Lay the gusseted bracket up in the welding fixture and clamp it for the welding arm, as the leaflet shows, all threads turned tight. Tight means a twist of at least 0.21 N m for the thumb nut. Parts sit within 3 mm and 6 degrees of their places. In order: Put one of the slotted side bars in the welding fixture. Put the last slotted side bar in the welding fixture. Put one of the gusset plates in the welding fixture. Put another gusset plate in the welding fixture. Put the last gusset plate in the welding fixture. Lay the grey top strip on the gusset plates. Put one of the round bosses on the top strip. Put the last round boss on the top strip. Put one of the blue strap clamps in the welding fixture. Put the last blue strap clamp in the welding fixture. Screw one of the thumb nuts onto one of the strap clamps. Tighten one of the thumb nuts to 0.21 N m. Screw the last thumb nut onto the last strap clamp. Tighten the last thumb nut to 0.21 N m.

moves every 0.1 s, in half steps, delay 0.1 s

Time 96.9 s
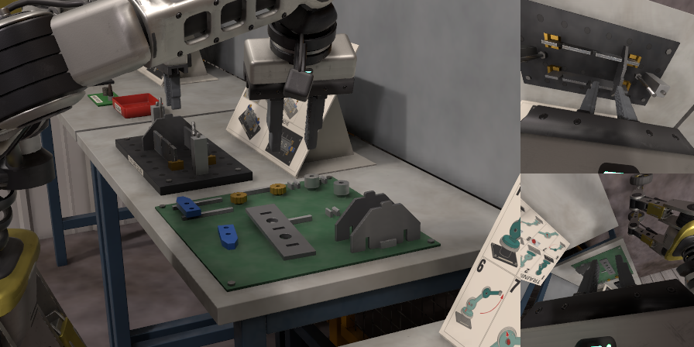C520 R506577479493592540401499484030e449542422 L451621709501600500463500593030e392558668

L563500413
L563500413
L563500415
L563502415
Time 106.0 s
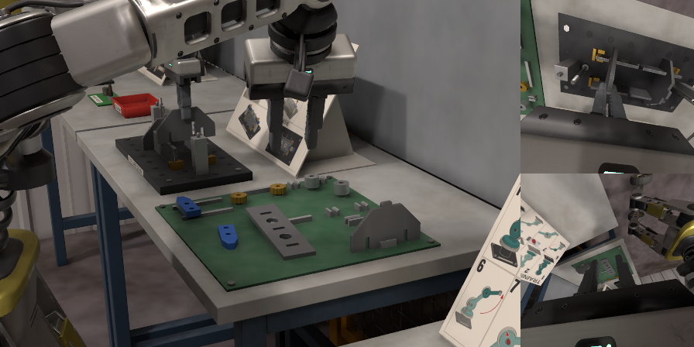C520 R506577479493592540401499484030e449542422 L456622688500600500463501593006e388557667

L500506500
L500506500
L500508500
L500508500
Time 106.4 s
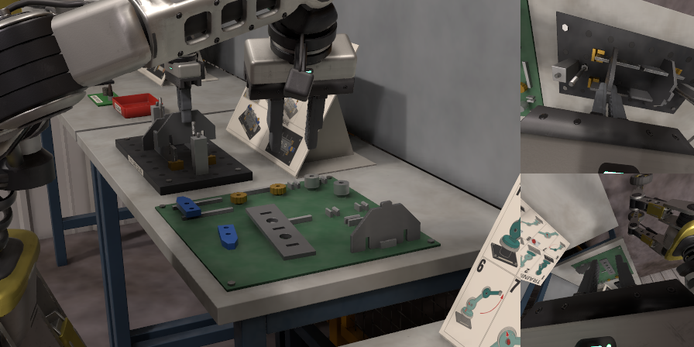C520 R506577479493592540401499484030e449542422 L456624688500600500463500593006e388558667

L500508500
L498508499
L498508499
L500508500
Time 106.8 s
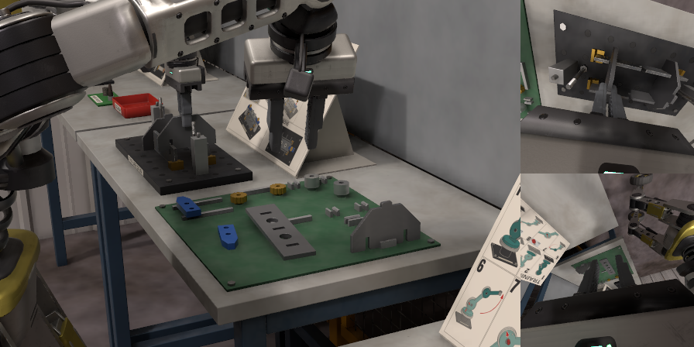C520 R506577479493592540401499484030e449542422 L456627688500600500463500593006e389558667

L500508500
L500508500
L501508498
L501506498
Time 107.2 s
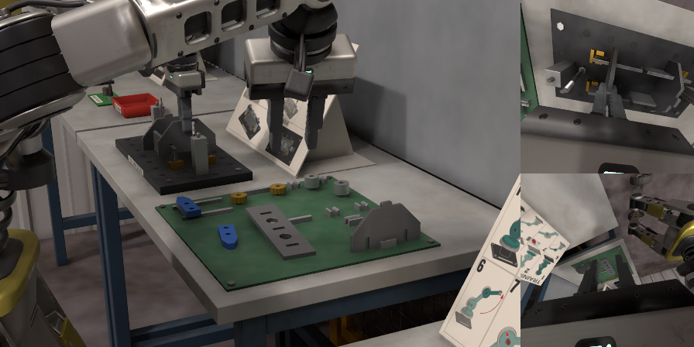C520 R506577479493592540401499484030e449542422 L456629688500600500463500593006e389558667

L501506498
L500508500
L500508500
L500508500
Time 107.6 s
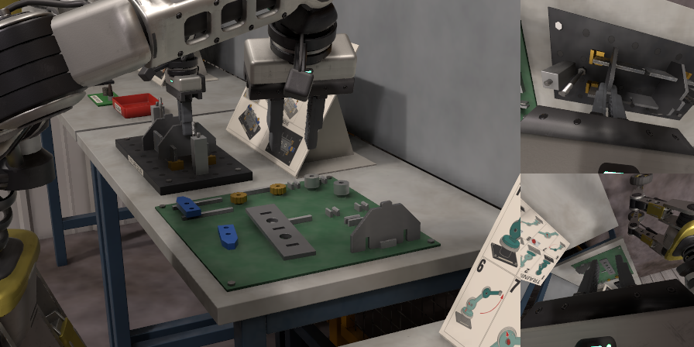C520 R506577479493592540401499484030e449542422 L456631688500600500463500593006e390558667

L500508500
L500508500
L501508498
L500508500
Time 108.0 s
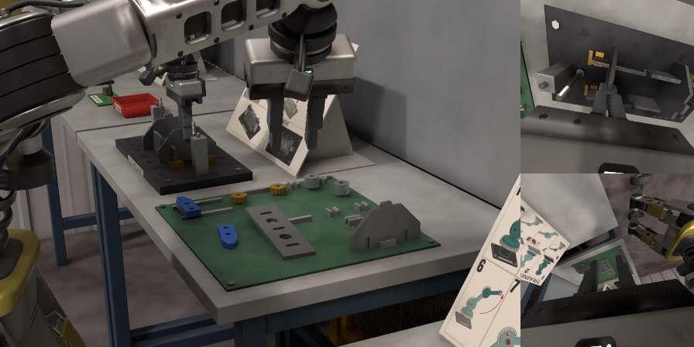C520 R506577479493592540401499484030e449542422 L456634688500600500463500593006e390558667

L500504500
L500500500
hold
hold
L500502500500498500524
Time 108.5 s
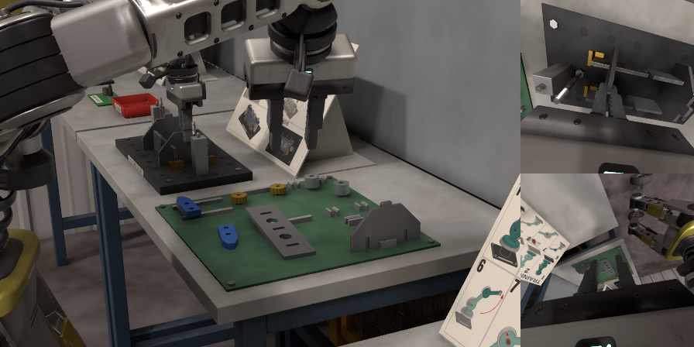C520 R506577479493592540401499484030e449542422 L456635688500600500463500593006e390558668

hold
L500502500500500500500
hold
L500488500
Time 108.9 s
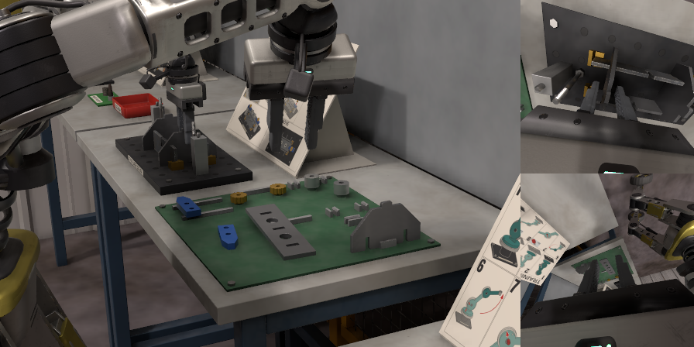C520 R506577479493592540401499484030e449542422 L456635688500600500462500593030e391558668

L500464500
L504440495
L511420487e492500498
L525420468e501512503
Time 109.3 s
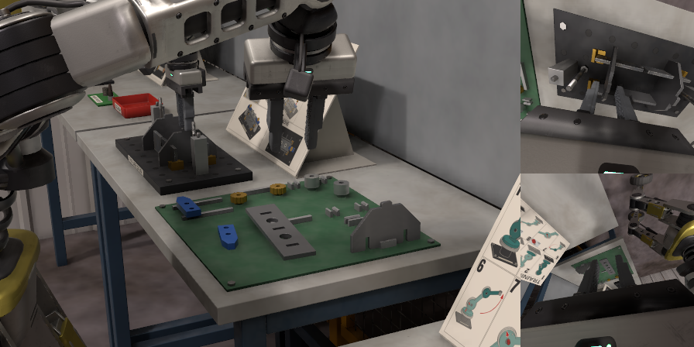C520 R506577479493592540401499484030e449542422 L458623687500600500462500593030e389557667

L543440444e525514508
L559466428
R501500498 L564486420
L566494418
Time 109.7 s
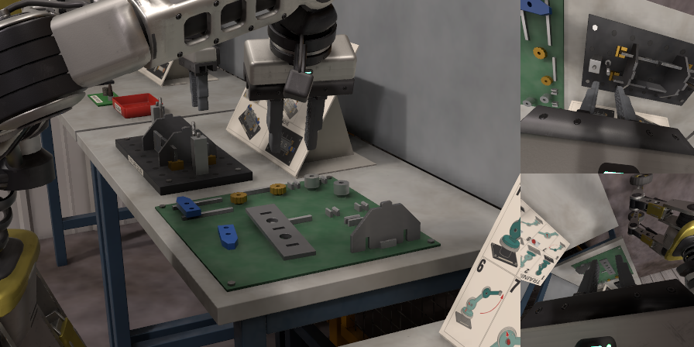C520 R506577479493592540401499484030e449542422 L469613672500600500462500593030e397561669

L564502418
L564506418
L566508418
L566506418
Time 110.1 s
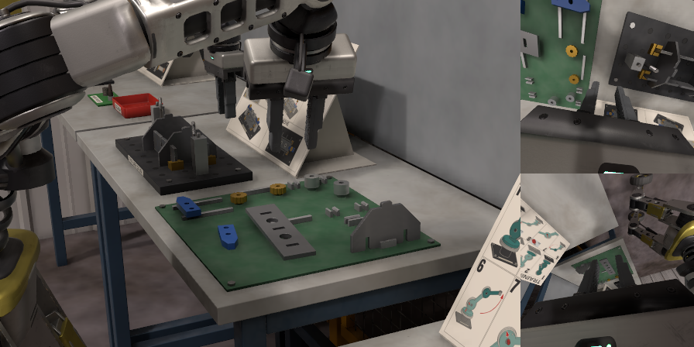C520 R506577479493592540401499484030e449542422 L482614656500600500462500593030e409566670

L566506418
L566506418e590518481
L564506418e588516474
L564504418
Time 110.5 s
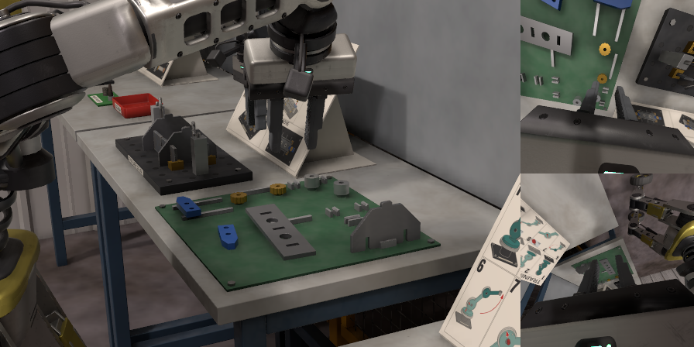C520 R506577479493592540401499484030e449542422 L498615635500600500462500593030e434573666

L564508418
L565506420
L566506418
L564506418
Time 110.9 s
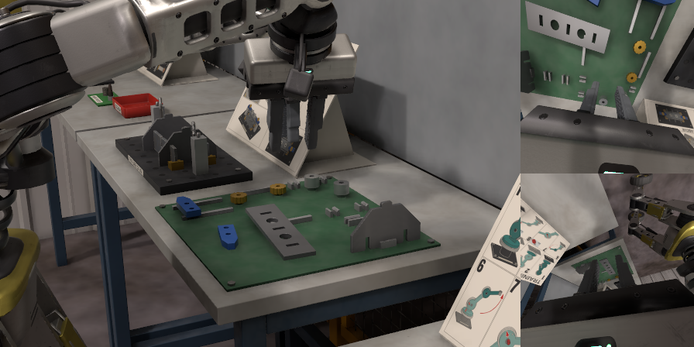C520 R506577479493592540401499484030e449541422 L513617617500600500462500593030e454576655

L564506418
L566506418
L565506420
L564506420
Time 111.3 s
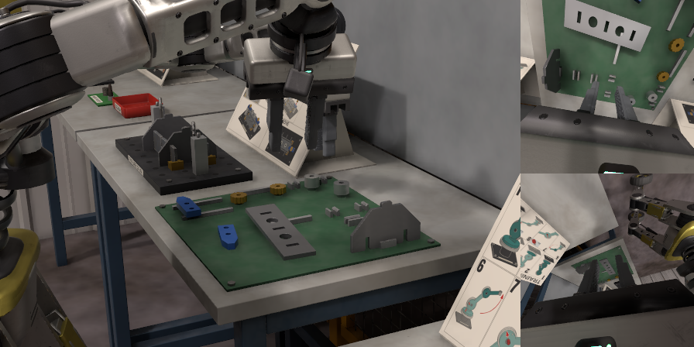C520 R506577479493592540401499484030e449541422 L526618601499600500462500593030e466577643

L566506418
L566506418
L565508420
L555514432
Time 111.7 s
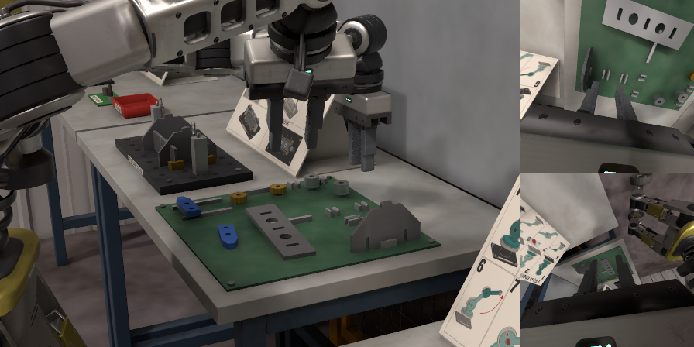C520 R506577479493592540401499484030e449541422 L542620580499600500462500593030e481574617

L537526455
L520526477
L509520492
L503512499
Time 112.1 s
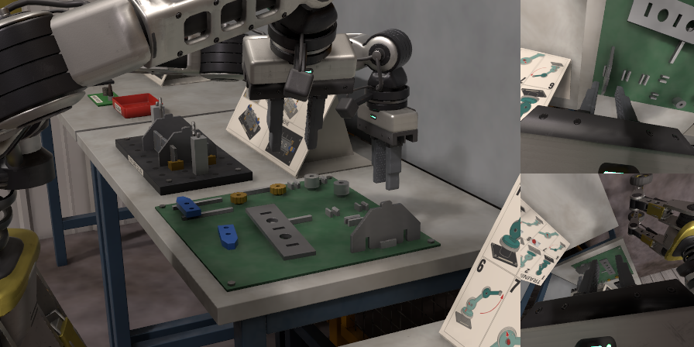C520 R506577479493592540401499484030e449541422 L547625574500600500462500593030e483574606

hold
hold
hold
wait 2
L499520502
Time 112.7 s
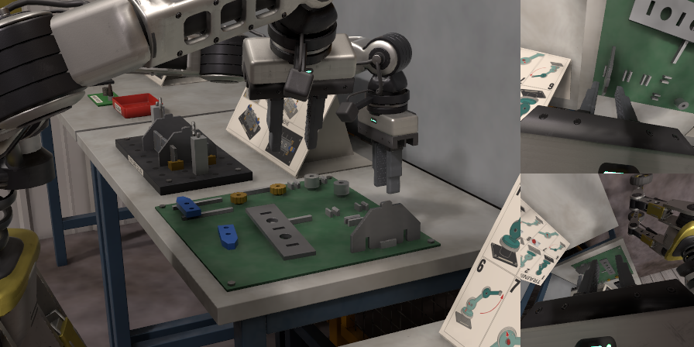C520 R506577479493592540401499484030e449541422 L547625574500600500462500593030e483575606

L499542502
L502552501
L501550498
L498538499
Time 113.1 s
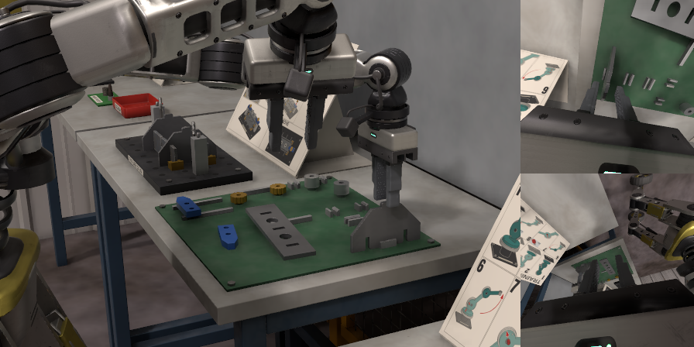C520 R506577479493592540401499484030e449541422 L547634574500600500462500593030e482579605

L499522502500500500500
L500510500
hold
hold
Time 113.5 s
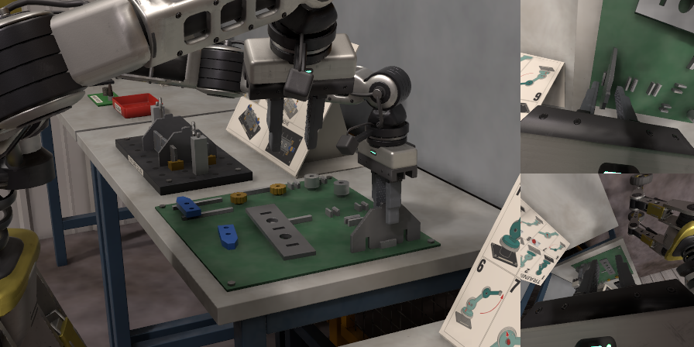C520 R506577479493592540401499484030e449541422 L547639574500600500462500593030e482581605

hold
L502500501500500500470
hold
hold
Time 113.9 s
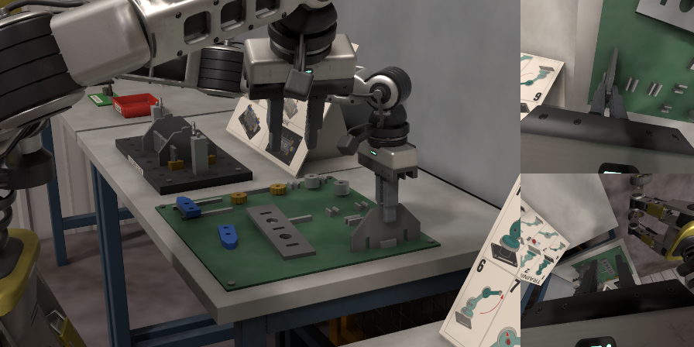C520 R506577479493592540401499484030e449541422 L547639574500600500462500593006e482581604

hold
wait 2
L499474502
L494450506
L478436531
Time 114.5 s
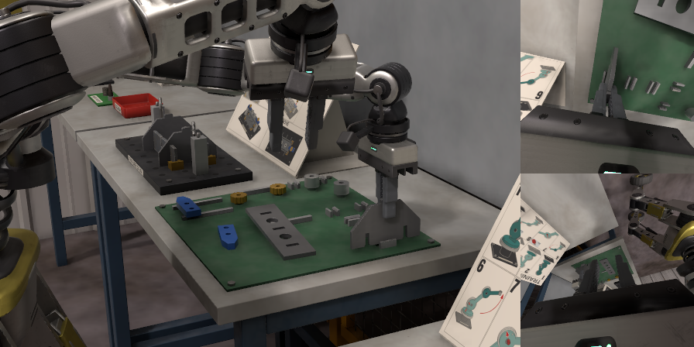C520 R506577479493592540401499484030e449541422 L547634574500600500462500593006e482579607

L457436556
L444450577
L438468583
L435478586
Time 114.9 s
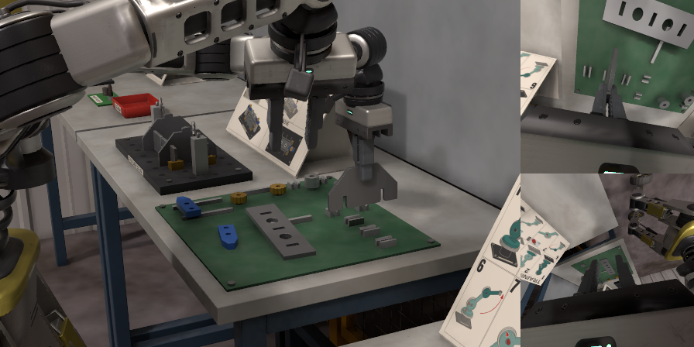C520 R506577479493591540401499484030e449541422 L536623589501600500462500593006e475577629

L435478586
L434480588
L434480588
L434480588
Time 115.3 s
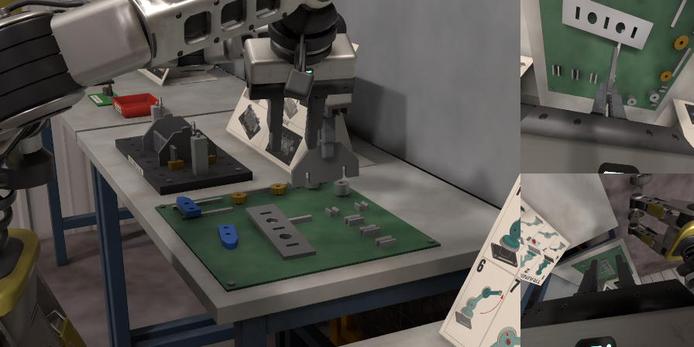C520 R506577479493591540401499484030e449542422 L521619609500600500462500593006e462577648

L435478586
L435480586
L435480586
L435480586
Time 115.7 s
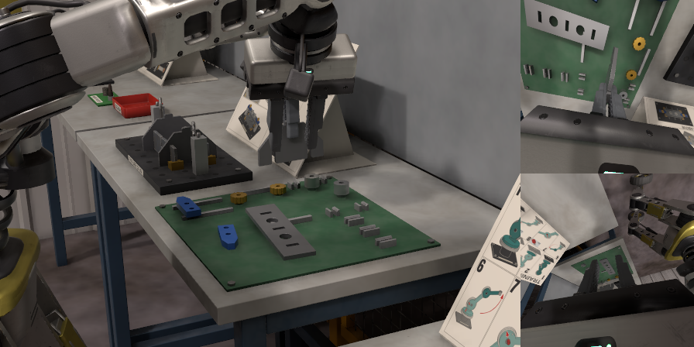C520 R506577479493591540401499484030e449542422 L507615628500600500462500593006e444574661

L435478586
L435480586
L435480586
L437478585
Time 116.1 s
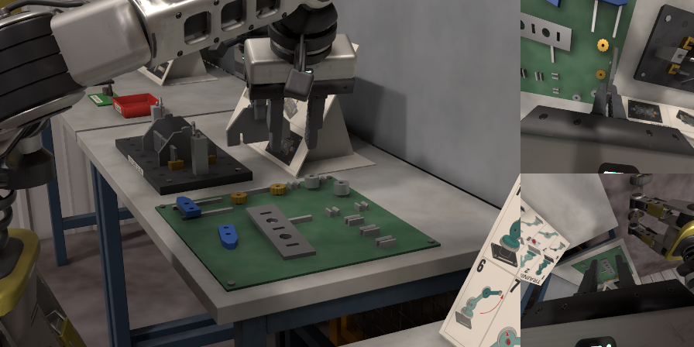C520 R506577479493591540401499484030e449542422 L494611645500600500462500593006e429571668

L437478585
L435480586
L435480586
L435478584
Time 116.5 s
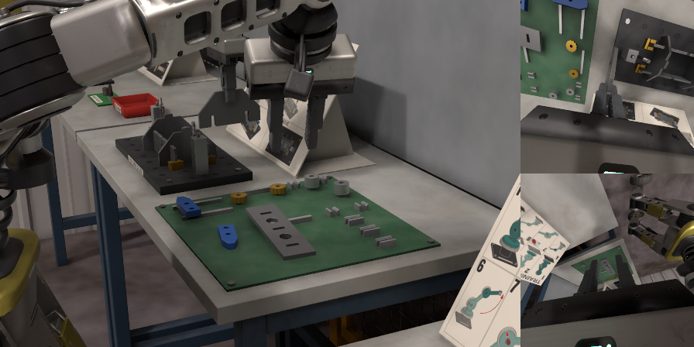C520 R506577479493592540401499484030e449541422 L478607666500600499462501593006e407564670

L437480585
L437484585
L435488586e454490492
L435500586e459496491
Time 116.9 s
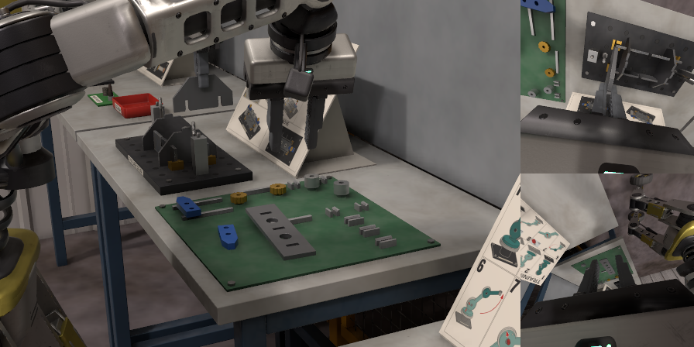C520 R506577479493592540401499484030e449541422 L465603683500600499462501593006e397560669

L438516581
L448544571
L459566556
L475568532
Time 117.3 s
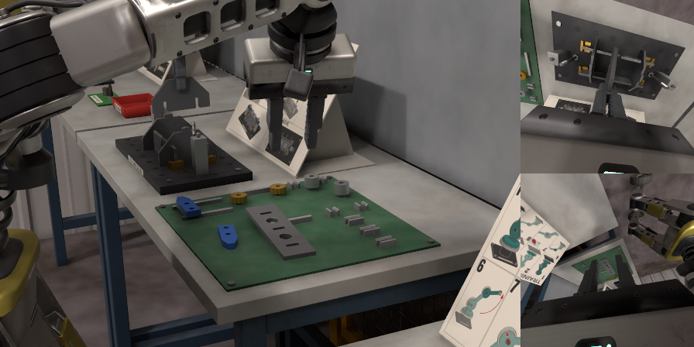C520 R506577479493592540401499484030e449542422 L452610700500600499462501593006e389559667

L490556512
L497534503
L500516500
L501506498
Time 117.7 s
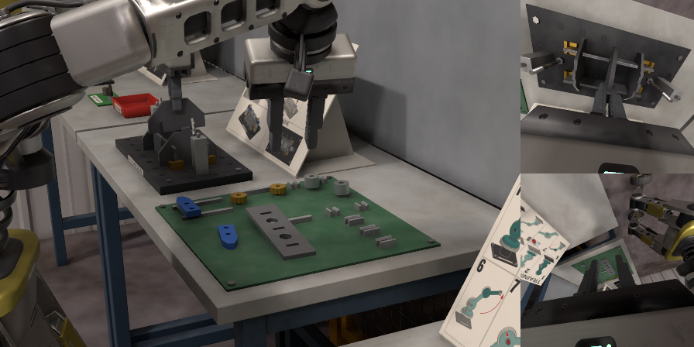C520 R506577479493592540401499484030e449542422 L450621703500600500462500593006e388559667

hold
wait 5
L500498500
L500500500
L500504500
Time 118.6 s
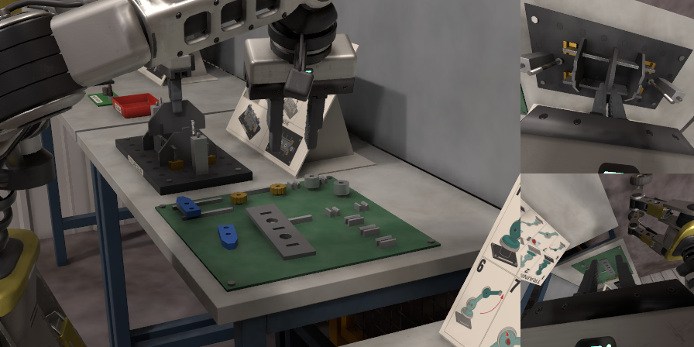C520 R506577479493592540401499484030e449542422 L450622703500600500462500593006e388559667

L500508500
L500508500
L500506500
L500506500
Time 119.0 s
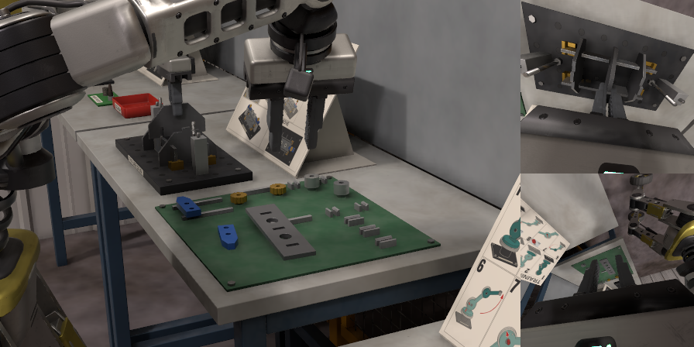C520 R506577479493592540401499484030e449542422 L450624703500600500462500593006e389559667

L501508498
L501508498
L500508500
L500508500
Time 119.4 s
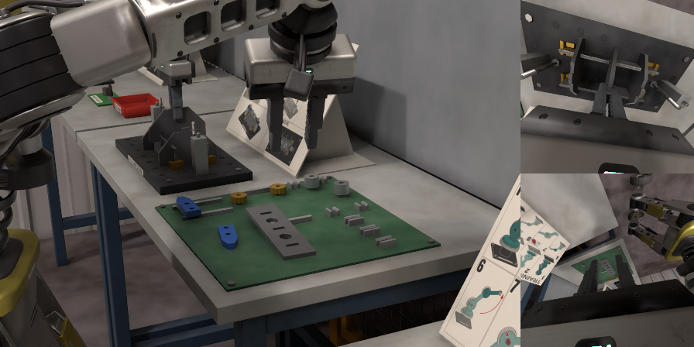C520 R506577479493592540401499484030e449542422 L450626703500600500462500593006e389559667

L500508500
L501508498
L500508500
L500508500
